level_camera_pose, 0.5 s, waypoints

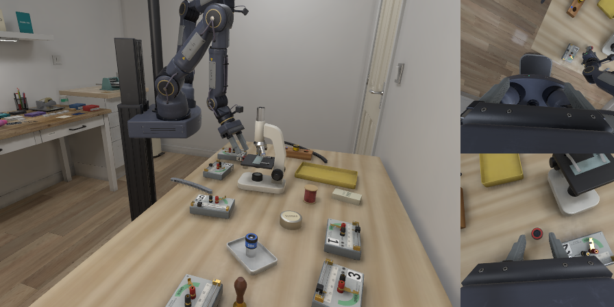R 54 362 1068, 47 82 -33, -57 0 -82, 46. L -18 -56 1418, 0 100 0, 3 0 -100, 110. Camera 441, 1 34 94, 100 -2 0
R514590517547582467443500418046 L495486604500600500503500400110

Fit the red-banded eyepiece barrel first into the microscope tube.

R517599515547582467443500418020
